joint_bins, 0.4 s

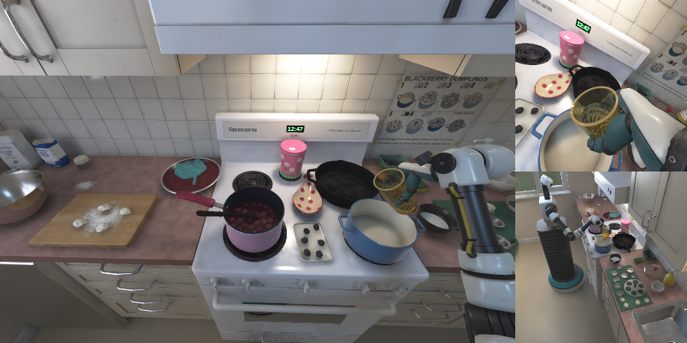R joints 34 41 97 51 -91 12, 540 -403 1130, -1 21 -98, 100 0 -1, 63, tips 15 8 124, 20 85 125, 3 88 125, -13 88 122, -27 83 109. Torso joints 449. Base. Head 2 38. Camera 79 -4 1564, 79 3 -62, 3 -100 0

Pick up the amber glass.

117 136 135 117 132 119 127 127 128 128 128 128 128 128 128 128 128 128 127 128 128 128 128 128 128 128 128 128
